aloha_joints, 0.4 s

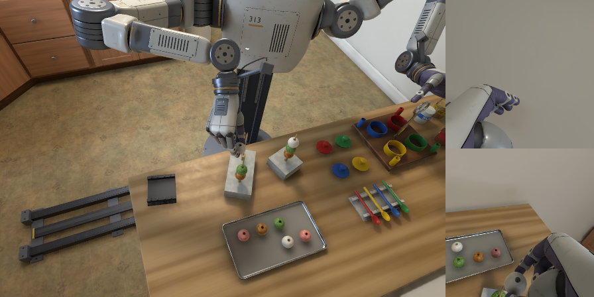R joints 105 41 -96 126 -121 76 -63, 510 -62 199, 12 38 -92, 95 -31 0, 14, tips 15 27 125, 15 67 126, 7 44 67, -10 41 59, -21 41 54. L joints 28 132 -80 141 105 68 55, 371 442 295, 87 -48 -6, -46 -78 -42, 96, tips 15 12 123, 21 -106 124, 4 -106 125, -13 -107 122, -28 -104 102. Torso joints 620. Base. Camera 921 -95 755, -59 -1 -81, -9 99 5
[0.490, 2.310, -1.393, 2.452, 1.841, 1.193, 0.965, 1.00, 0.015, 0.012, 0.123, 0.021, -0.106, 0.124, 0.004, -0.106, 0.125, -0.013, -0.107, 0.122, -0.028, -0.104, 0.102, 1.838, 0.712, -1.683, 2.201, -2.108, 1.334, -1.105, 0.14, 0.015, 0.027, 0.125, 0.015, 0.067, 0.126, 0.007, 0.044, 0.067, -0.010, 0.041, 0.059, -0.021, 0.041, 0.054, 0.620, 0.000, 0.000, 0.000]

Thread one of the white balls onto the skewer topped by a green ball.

[0.490, 2.310, -1.393, 2.453, 1.842, 1.193, 0.964, 1.00, 0.015, 0.012, 0.123, 0.021, -0.106, 0.124, 0.004, -0.106, 0.125, -0.013, -0.107, 0.122, -0.028, -0.104, 0.102, 1.822, 0.644, -1.696, 2.156, -2.111, 1.353, -1.096, 0.00, 0.015, 0.034, 0.123, 0.016, 0.060, 0.124, 0.007, 0.044, 0.067, -0.010, 0.041, 0.060, -0.021, 0.041, 0.054, 0.620, 0.000, 0.000, 0.000]
